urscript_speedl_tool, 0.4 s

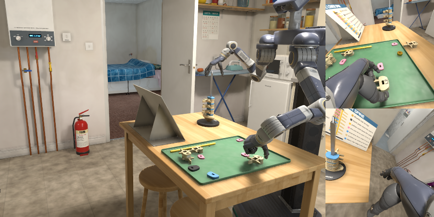R 380 236 1938, 0 100 0, -100 0 -5, 96, tips 15 -12 123, 21 106 124, 4 106 125, -13 107 122, -28 104 102. L 435 486 1115, 37 88 29, 62 0 -78, 39, tips 15 -10 124, 15 -84 125, 6 -43 74, -10 -41 66, -22 -39 60. Base. Camera 1275, 0 25 97, 100 -1 0

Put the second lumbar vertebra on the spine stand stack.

speedl(in_tool([0.000, 0.000, 0.000, 0.00, 0.00, 0.00]), a=5) # right
rq_move(0) # right
set_thumb([0.000, 0.000, 0.000]) # right
set_index([0.000, 0.000, 0.000]) # right
set_middle([0.000, 0.000, 0.000]) # right
set_ring([0.000, 0.000, 0.000]) # right
set_little([0.000, 0.000, 0.000]) # right
speedl(in_tool([-0.025, -0.001, 0.044, 0.00, 0.00, 0.00]), a=5) # left
rq_move(152) # left
set_thumb([0.000, 0.000, 0.000]) # left
set_index([0.000, 0.000, 0.000]) # left
set_middle([0.000, 0.000, 0.000]) # left
set_ring([0.000, 0.000, 0.000]) # left
set_little([0.000, 0.000, 0.000]) # left
set_base([0.000, 0.000, 0.000])
